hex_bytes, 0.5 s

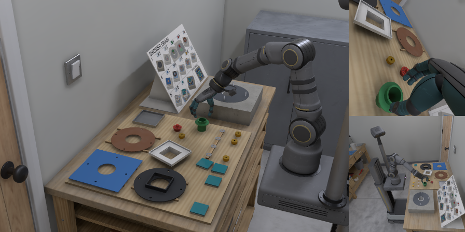R 128 863 1502, 0 100 0, -99 0 -16, 46, tips 12 10 105, 18 68 105, 3 69 105. Base. Camera 947, 1 50 86, 100 -2 0

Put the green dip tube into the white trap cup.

7FD7F59008008008006D4800800800800800800800800800800800800
